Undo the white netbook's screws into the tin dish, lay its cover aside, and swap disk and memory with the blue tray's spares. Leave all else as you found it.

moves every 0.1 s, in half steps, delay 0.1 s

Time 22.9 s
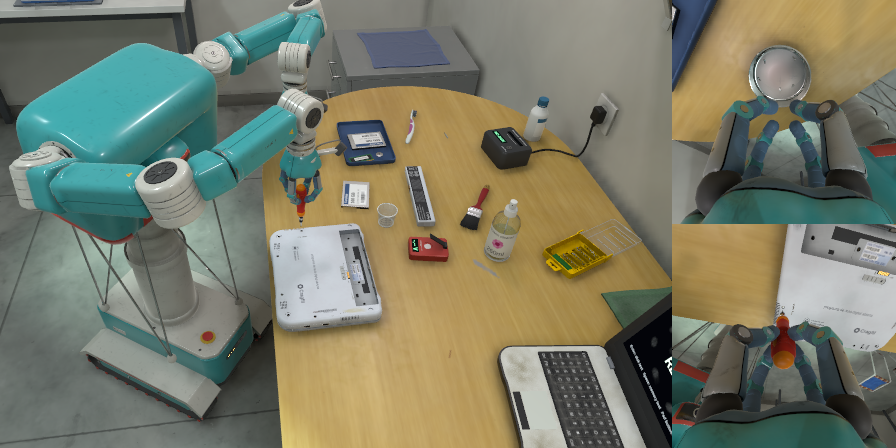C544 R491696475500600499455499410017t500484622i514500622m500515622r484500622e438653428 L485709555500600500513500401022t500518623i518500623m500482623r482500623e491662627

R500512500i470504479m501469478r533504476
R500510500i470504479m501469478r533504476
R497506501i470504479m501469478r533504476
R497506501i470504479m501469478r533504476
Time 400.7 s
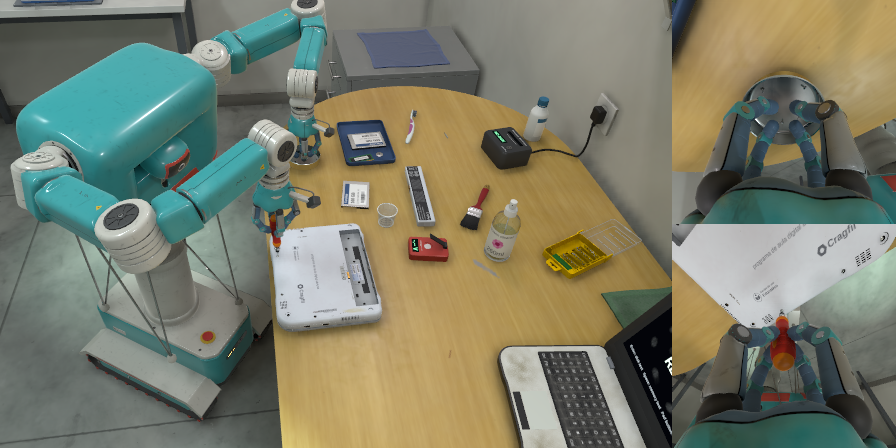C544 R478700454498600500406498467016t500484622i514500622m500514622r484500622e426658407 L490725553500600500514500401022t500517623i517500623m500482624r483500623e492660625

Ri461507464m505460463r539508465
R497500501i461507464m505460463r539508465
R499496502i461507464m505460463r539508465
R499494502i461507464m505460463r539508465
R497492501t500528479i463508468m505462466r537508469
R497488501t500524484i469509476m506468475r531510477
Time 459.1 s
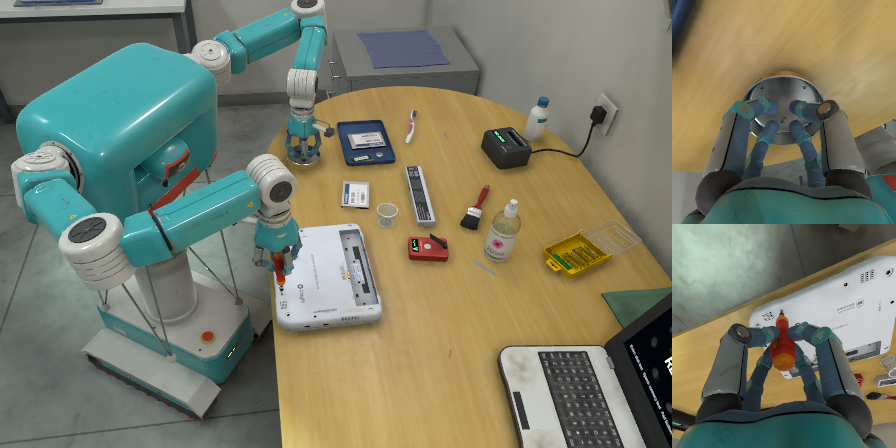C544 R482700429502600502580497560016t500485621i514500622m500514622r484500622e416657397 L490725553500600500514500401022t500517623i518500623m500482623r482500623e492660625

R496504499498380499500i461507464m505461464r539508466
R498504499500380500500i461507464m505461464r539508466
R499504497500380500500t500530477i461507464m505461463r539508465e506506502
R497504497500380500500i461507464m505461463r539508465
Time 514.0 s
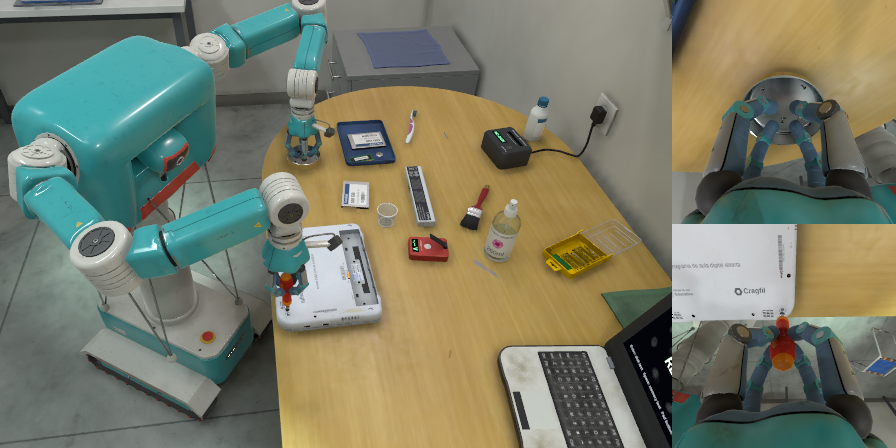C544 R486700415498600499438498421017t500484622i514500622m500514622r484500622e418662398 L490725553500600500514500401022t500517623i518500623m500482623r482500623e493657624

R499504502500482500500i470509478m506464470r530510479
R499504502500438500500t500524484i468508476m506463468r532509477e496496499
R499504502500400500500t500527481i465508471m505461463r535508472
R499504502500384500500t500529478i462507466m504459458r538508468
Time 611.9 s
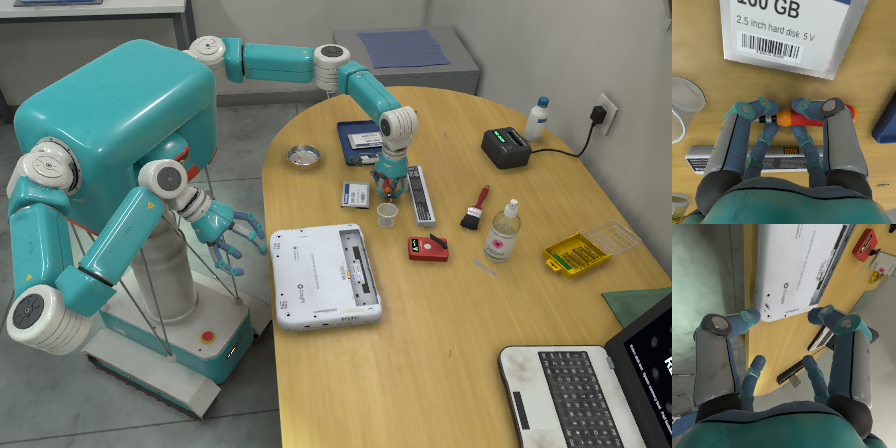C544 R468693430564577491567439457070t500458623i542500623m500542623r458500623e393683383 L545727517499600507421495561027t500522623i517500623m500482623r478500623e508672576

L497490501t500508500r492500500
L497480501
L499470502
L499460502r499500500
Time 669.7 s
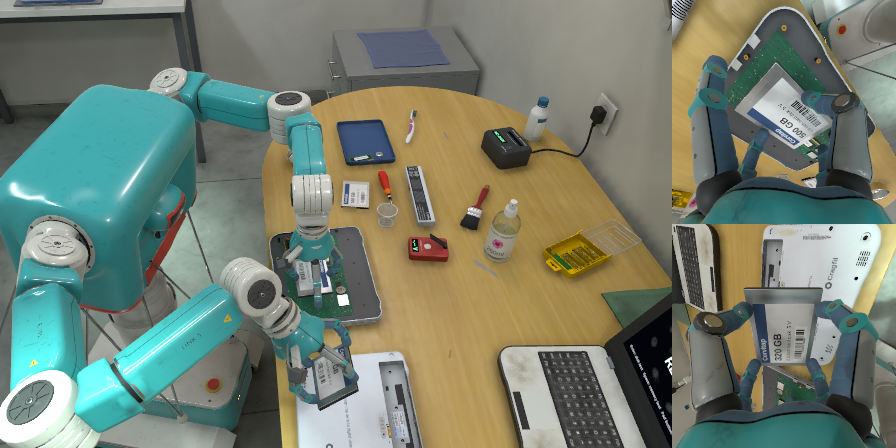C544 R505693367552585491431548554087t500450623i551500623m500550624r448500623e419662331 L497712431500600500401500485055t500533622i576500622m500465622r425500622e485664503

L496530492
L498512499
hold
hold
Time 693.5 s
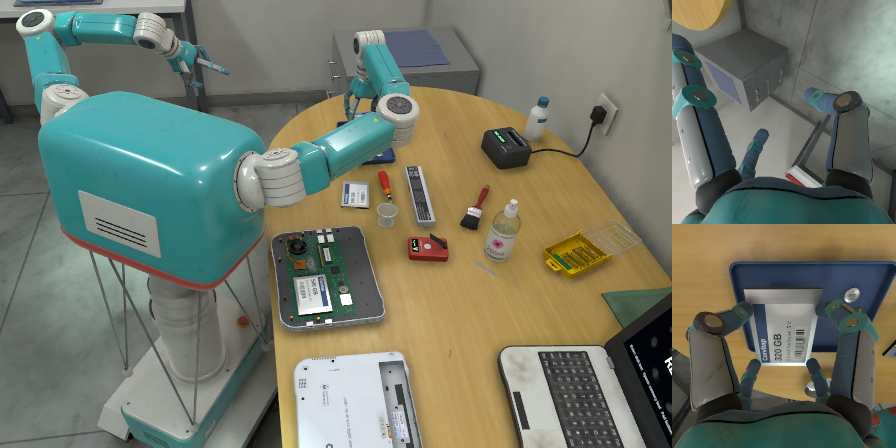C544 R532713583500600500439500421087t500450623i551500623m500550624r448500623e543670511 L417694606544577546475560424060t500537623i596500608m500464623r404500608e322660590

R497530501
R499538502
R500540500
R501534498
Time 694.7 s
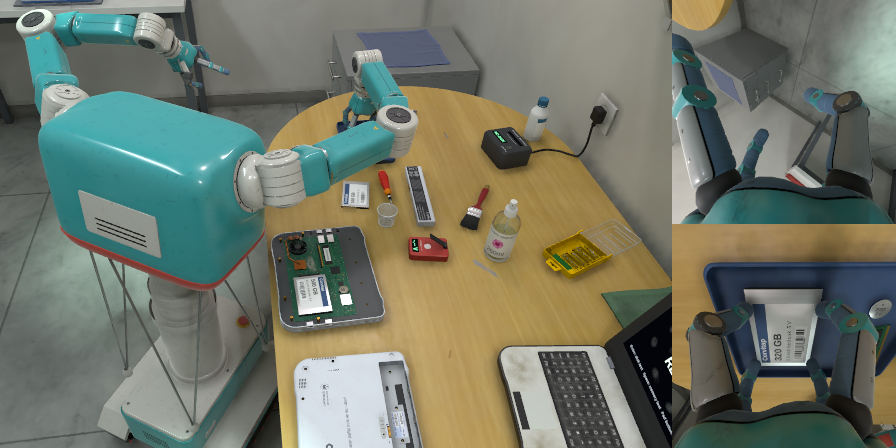C544 R532727583500600500439500421087t500450623i551500623m500550624r448500623e543677511 L417694606544577546475560424060t500537623i596500608m500464623r404500608e322660590

Rt500493500i506500500m500506500r495500500
Rt500490500i509500500m500509500r492500500
Rt500489499i511500499m500511499r491500499
Rt500494499i507500499r494500499
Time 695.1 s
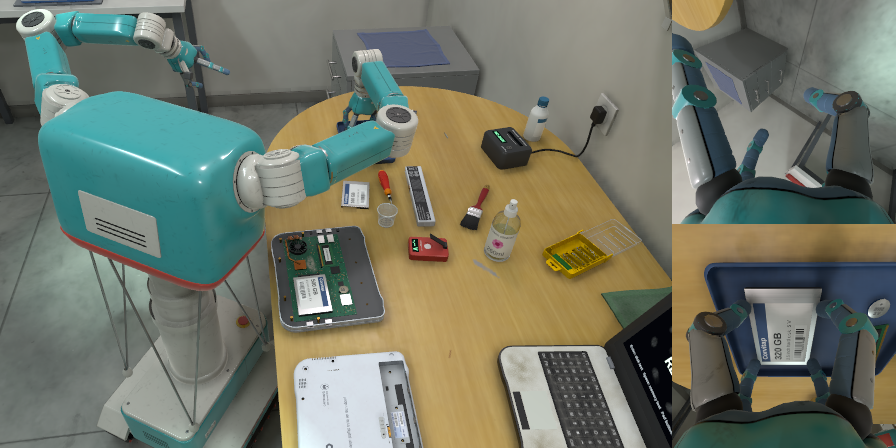C544 R532726583500600500439500421095t500445624i554500624m500554624r446500624e543677511 L417694606544577546475560424060t500537623i596500608m500464623r404500608e322660590

Rt500499499i502500499m500502499r498500499
Rt500501500
Ri499500500r501500500
hold
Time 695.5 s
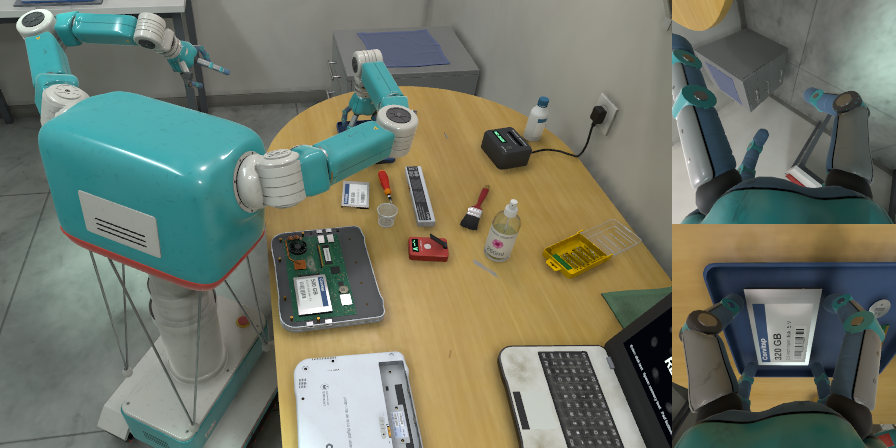C544 R532726583500600500439500421106t500440623i560500623m500560623r440500623e543677511 L418694606544577546475560424060t500537623i596500608m500464623r404500608e322660590

hold
hold
hold
R501494498
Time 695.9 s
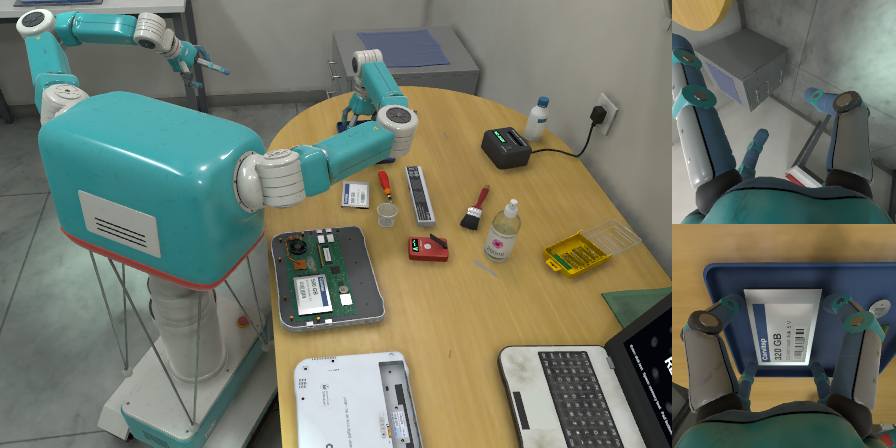C544 R532727583500600500439500421105t500440623i559500623m500559623r441500623e543677511 L418694606544577546475560424060t500537623i596500608m500464623r404500608e322660590

R501490498
R498486499
R498476499
R499468497
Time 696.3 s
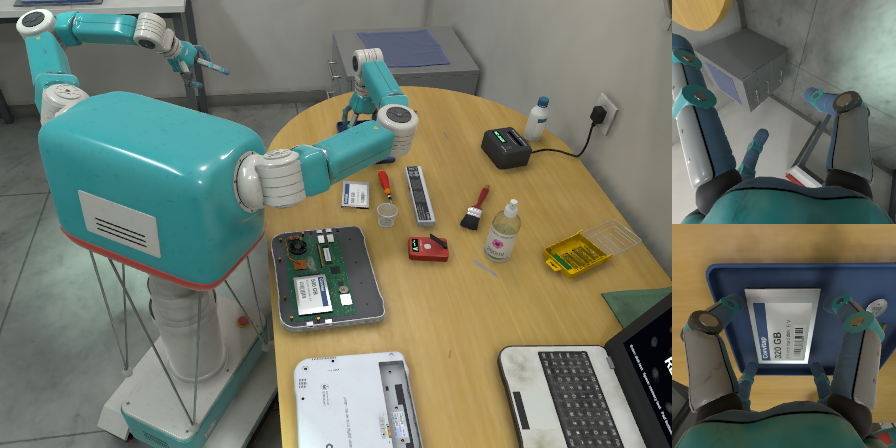C544 R532725583500600500439500421105t500440623i559500623m500559623r441500623e543676511 L418694606544577546475560424060t500537623i596500608m500464623r404500608e322660590

R501458498
R501456498
R499470497
hold
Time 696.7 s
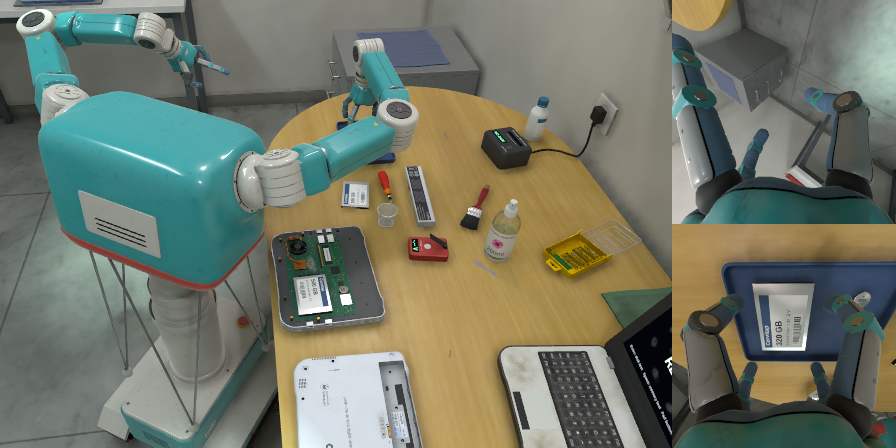C544 R532718583500600500439500421105t500440623i559500623m500559623r441500623e543673511 L418694606544577546475560424060t500537623i596500608m500464623r404500608e322660590

hold
R500498500
hold
hold
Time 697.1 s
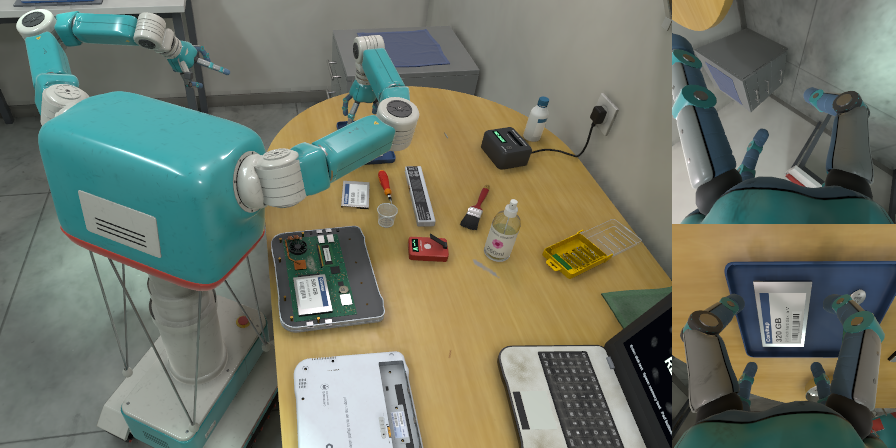C544 R532717583500600500439500421105t500440623i559500623m500559623r441500623e543672511 L418694606544577546475560424060t500537623i596500608m500464623r404500608e322660590

Rt500498501i505500500m500502501r494500500
Rt500494501i515500498m500506501r484500497
Rt500490500i526500493m500510500r472500492
Rt500490500i530500488m500510500r474500490
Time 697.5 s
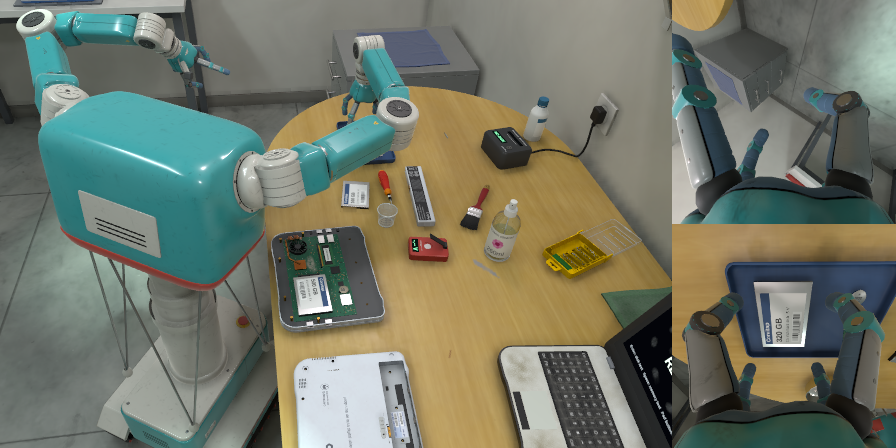C544 R532717583500600500439500421111t500438624i564500623m500562624r435500623e543672511 L418694606544577546475560424060t500537623i596500608m500464623r404500608e322660590

Rt500493499i522500488r482500490
Ri513500491r490500493
Rm500501500r493500494
hold
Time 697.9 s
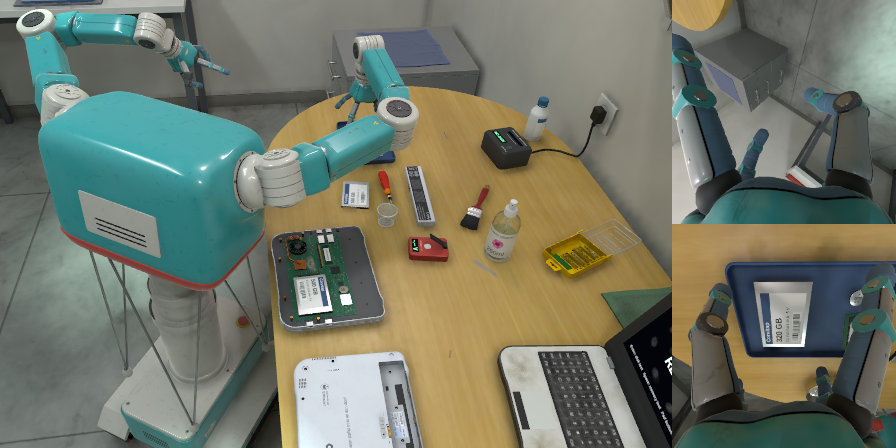C544 R532717583500600500439500421126t500428623i593500611m500572623r409500612e543672511 L418694606544577546475560424060t500537623i596500608m500464623r404500608e322660590

R499496497500502500500t500505500m500496500r497500498
R502496490500520500500t500513500m500488500e506494496
R503496482500538500500t500512500e511494489
R501498479500546500500t500510500m500490499e512498485
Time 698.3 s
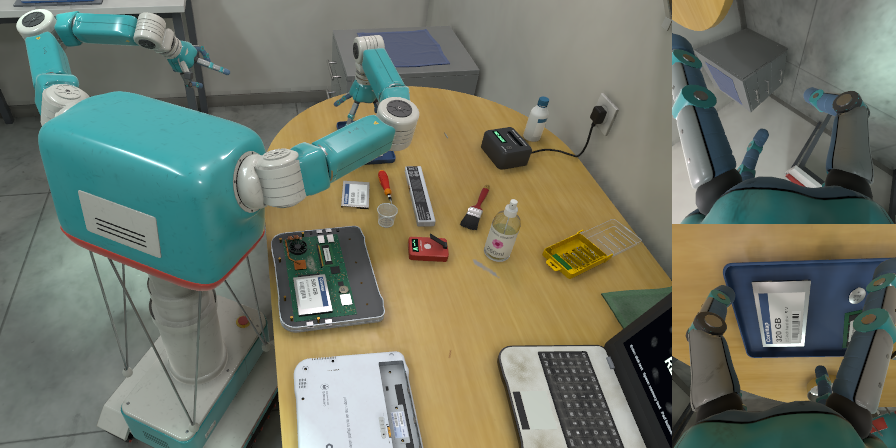C544 R532717582500600500434500425121t500433623i596500609m500567624r403500608e544672511 L418694606544577546475560424060t500537623i596500608m500464623r404500608e322660590

R501498479500548500500t500507500m500490499
R503500480498548499500t500505500m500489500
R503498480500548500500t500505500m500488500
R501496479500548500500t500505500m500488500
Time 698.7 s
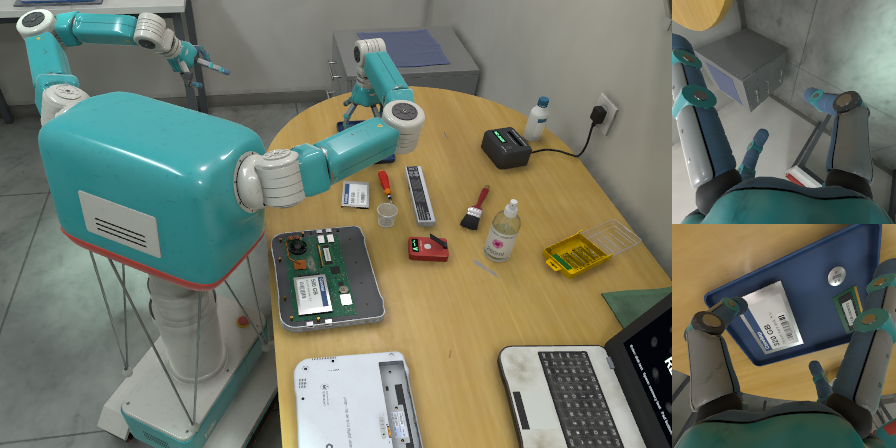C544 R533717578500600500412500452096t500445623i596500609m500554623r404500608e546672507 L418694606544577546475560424060t500537623i596500608m500464623r404500608e322660590

R501496479500546500500t500507500m500488500
R503498480500546500500t500508500m500488500
R503498480500548500500t500508500m500488500
R503498480500548500500t500508500m500488500
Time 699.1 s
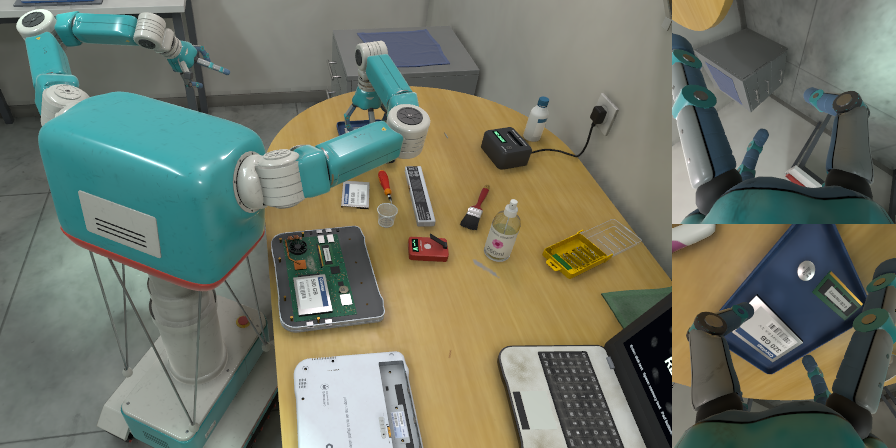C544 R533717574500600500401500485074t500452623i596500609m500540623r404500608e549672503 L418694606544577546475560424060t500537623i596500608m500464623r404500608e322660590

R501498479500548500500t500510500m500488500
R501498479499548502500t500512500m500495500
R503498480500548500500t500512500m500495500e509494482
R503498480500548500500t500509500m500499500e509492482
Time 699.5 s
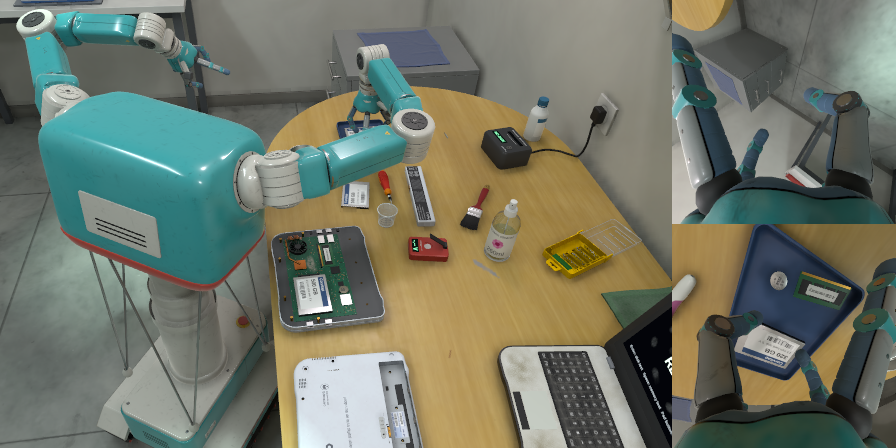C544 R534717570500600500402500521050t500464623i596500609m500528623r404500608e551673499 L418694606544577546475560424060t500537623i596500608m500464623r404500608e322660590

R501496479500546500500t500508497i499500501m500484495r501500501
R501498479500546500500t500503500i500500499m500498500r500500499
R503498480500548500500t500507498i499500501m500491497r501500500
R503498480500548500500t500515494i496500504m500483491r503500502
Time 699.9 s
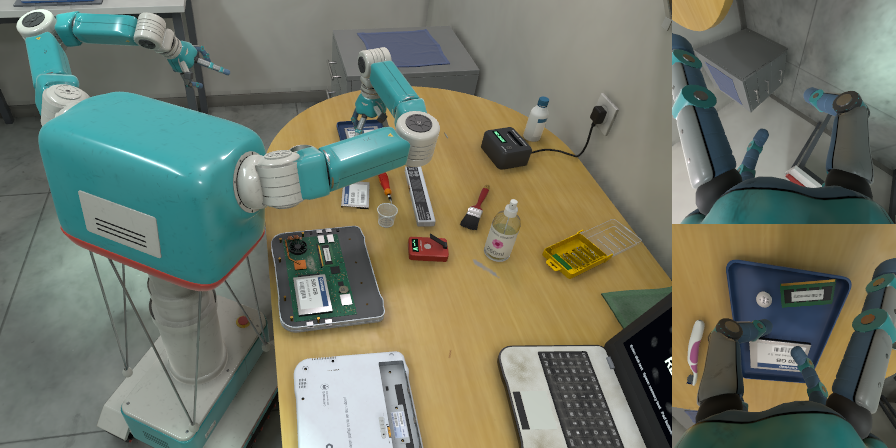C544 R535717566500600500416500554031t500474622i595500609m500519621r404500609e553672495 L418694606544577546475560424060t500537623i596500608m500464623r404500608e322660590

R503498480500548500500t500500501i501500499m500505501r497500497
R503498480500548500500r497500497
R501498479499548502500r497500497
R501498479499546502500r497500497
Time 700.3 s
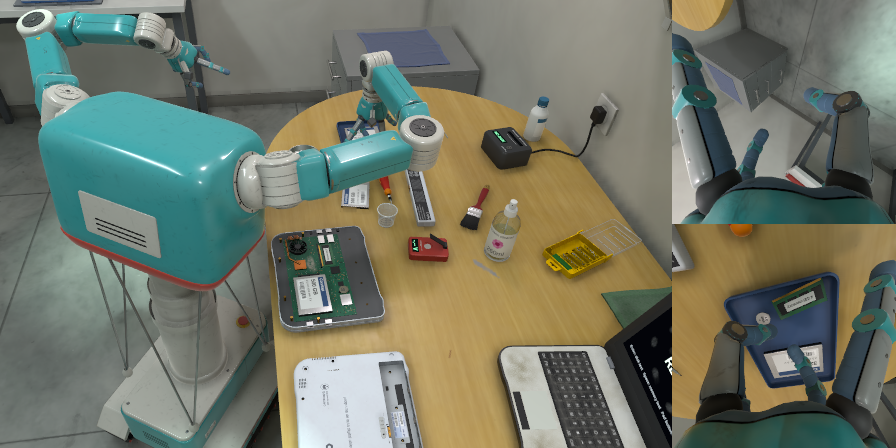C544 R536718561500600500440500580026t500479622i595500610m500518621r407500612e555672492 L418694606544577546475560424060t500537623i596500608m500464623r404500608e322660590

R503498482500544500500r494500495
R500498487500528500500
Rr497500497
Rr498500498
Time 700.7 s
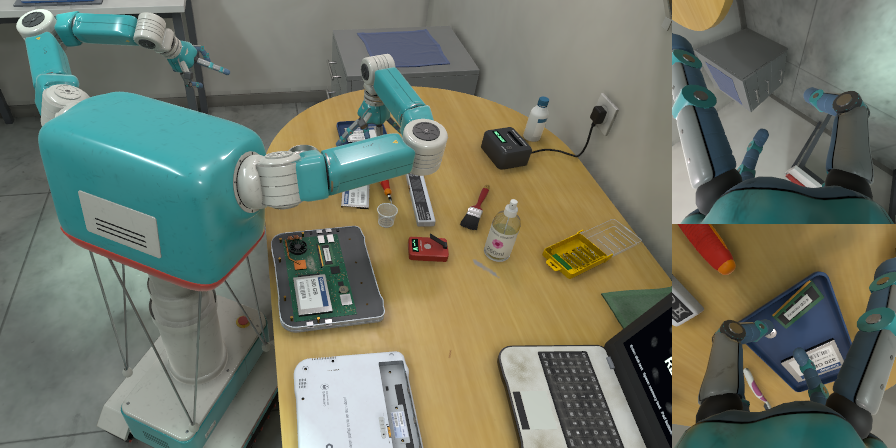C544 R536718558500600500466500594036t500475623i596500608m500525623r405500610e556672488 L418694606544577546475560424060t500537623i596500608m500464623r404500608e322660590

hold
Rr498500498
Rr497500497
hold
R499496502r498500498
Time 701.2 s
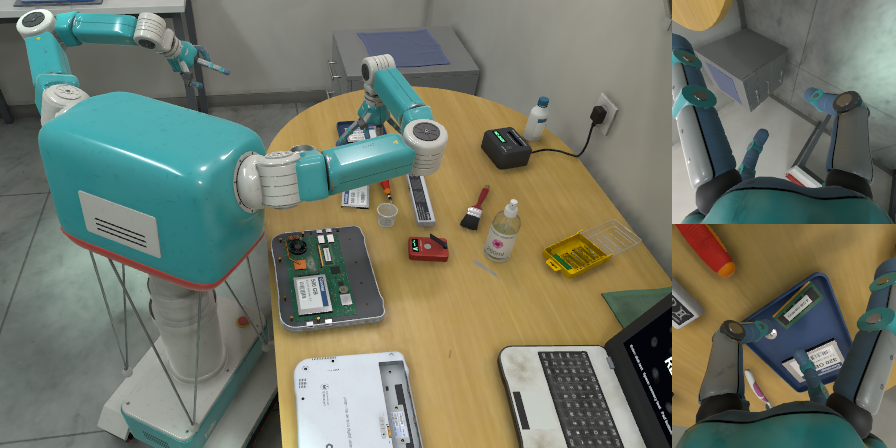C544 R536718558500600500466500594036t500475623i596500608m500525623r406500610e556672488 L418694606544577546475560424060t500537623i596500608m500464623r404500608e322660590

hold
hold
R499498497
hold
R499506497t500503499m500498499
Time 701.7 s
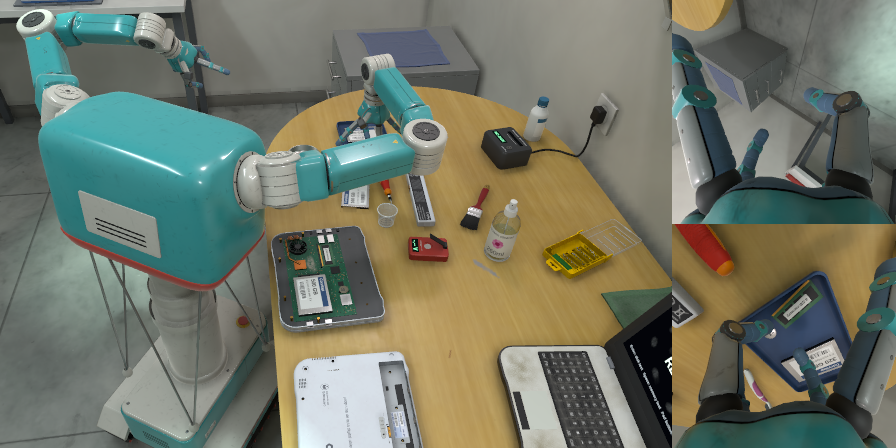C544 R536718558500600500466500594036t500475623i596500608m500525623r407500611e556672489 L418694606544577546475560424060t500537623i596500608m500464623r404500608e322660590

R498524495t500506498i498500502m500493498r499500499
R496532492t500502500i500500501m500499500r497500497
R496528494t500504499i498500502m500495499r498500498
R499518497t500497501i501500500m500502501e500502500
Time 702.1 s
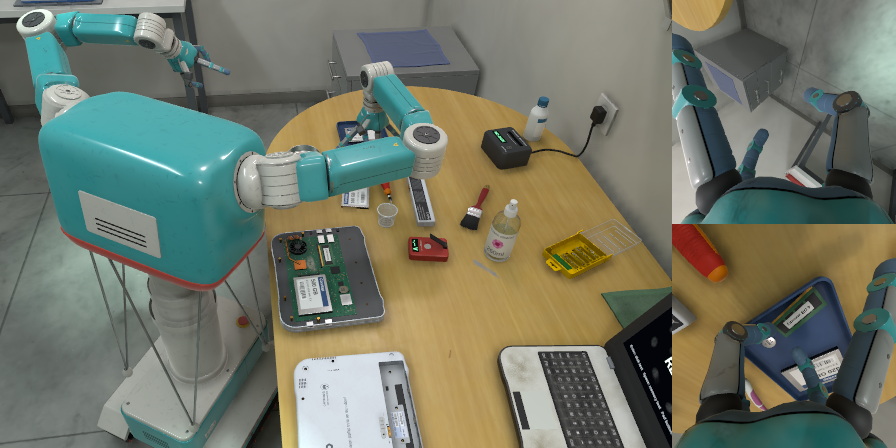C544 R536723557500600500466500594029t500479622i596500609m500521622r407500612e556674488 L418694606544577546475560424060t500537623i596500608m500464623r404500608e322660590

R499516497m500502501r498500498
R501512498t500497501r498500498
R498514499
R498508499r498500498
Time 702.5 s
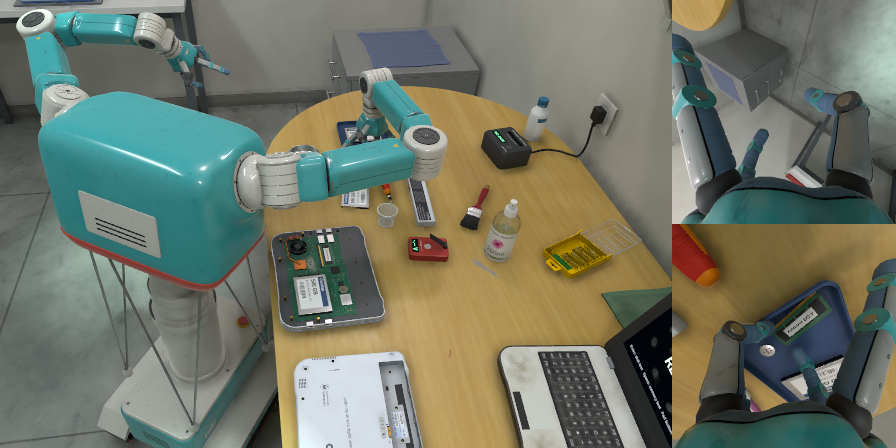C544 R536727557500600500466500594032t500477623i596500609m500523623r408500613e556675487 L418694606544577546475560424060t500537623i596500608m500464623r404500608e322660590

R501502498r498500498
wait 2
Rt500498501r496500497
R499498497502498501500
R499496497508498501500
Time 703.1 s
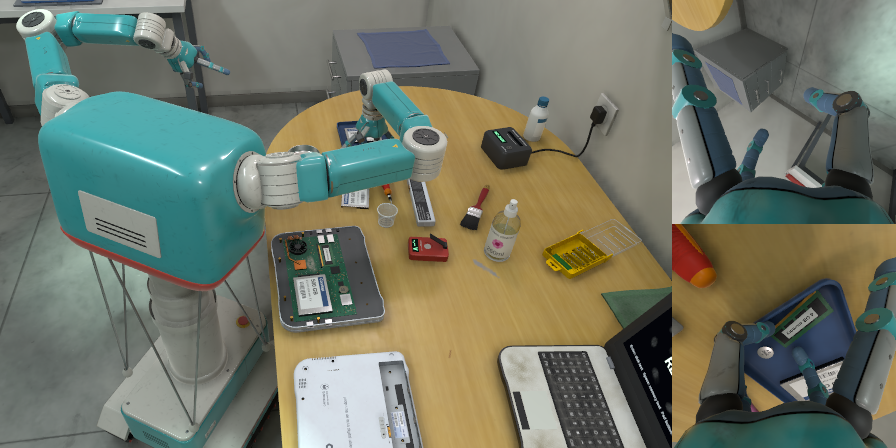C544 R536728557500600500466500594031t500478623i596500608m500523623r410500614e556675488 L418694606544577546475560424060t500537623i596500608m500464623r404500608e322660590

R500496500510500502500r497500497
R499498504r497500497
R497500507r497500497
R494500511t500499500
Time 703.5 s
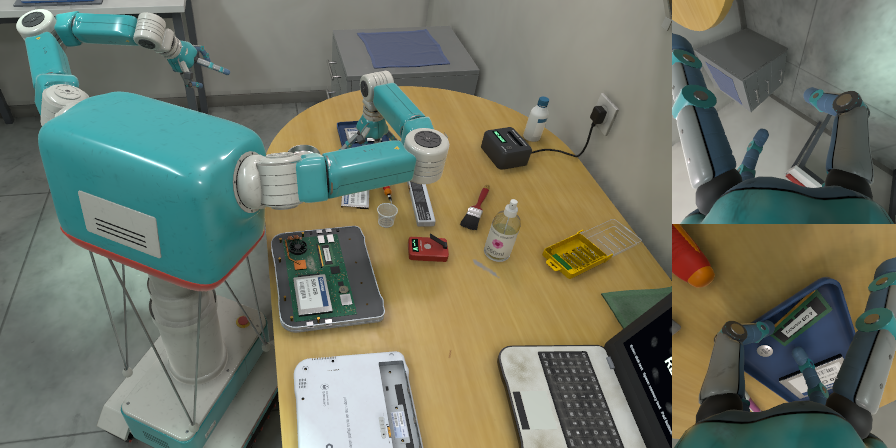C544 R536728558499600504466495594033t500477623i596500608m500523623r407500612e557675486 L418694606544577546475560424060t500537623i596500608m500464623r404500608e322660590

R494500511
R494500511
R496500509
R497500507t500501500
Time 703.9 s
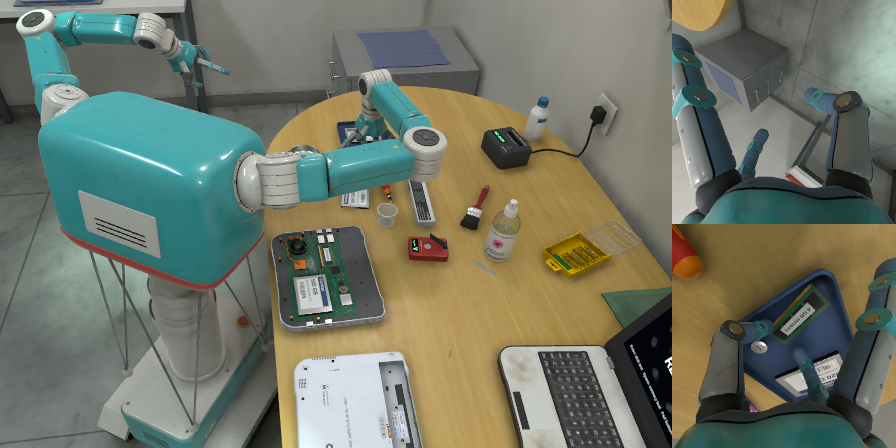C544 R535728560499600504466496594034t500475623i596500608m500523623r407500611e556676488 L418694606544577546475560424060t500537623i596500608m500464623r404500608e322660590

R496498505
R497494503497500501500
R498488499496500500500t500498500m500503500
R500480496494500498500t500498500
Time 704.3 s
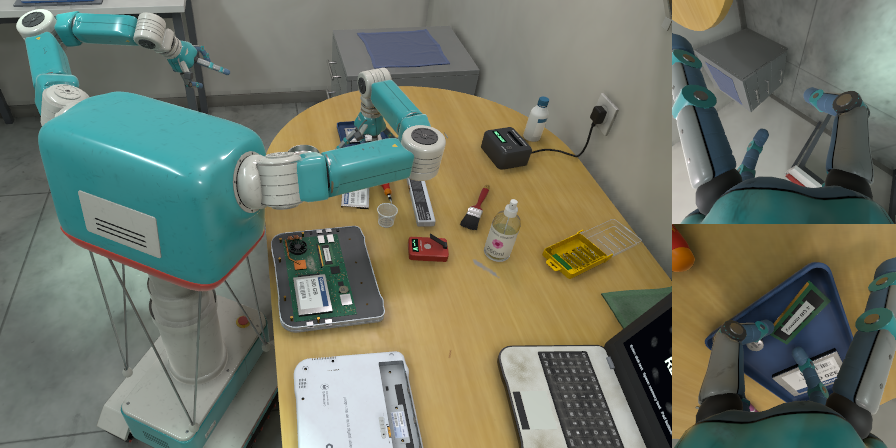C544 R534728561499600503466496594033t500476623i596500608m500523623r407500611e555676490 L418694606544577546475560424060t500537623i596500608m500464623r404500608e322660590

R500476494494500498500
R502476494496500499500
R501482496
hold
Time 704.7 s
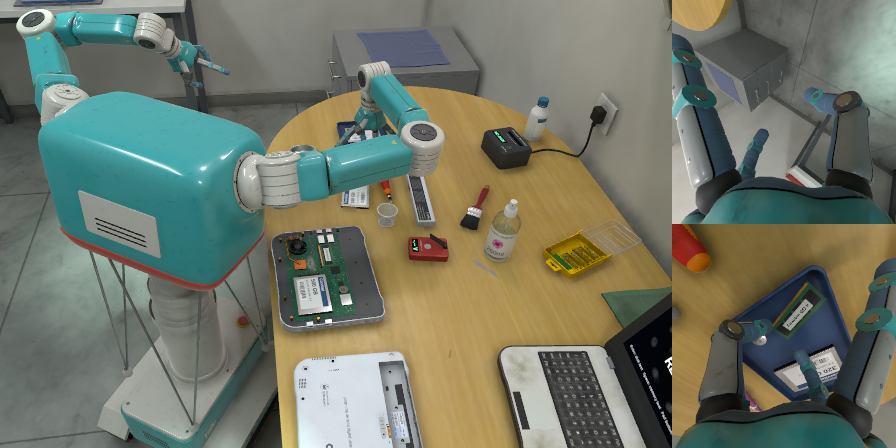C544 R535724560500600500466500594038t500474623i596500608m500526623r407500611e555674491 L418694606544577546475560424060t500537623i596500608m500464623r404500608e322660590

hold
hold
R483500489500486500500
R467504481500472500500
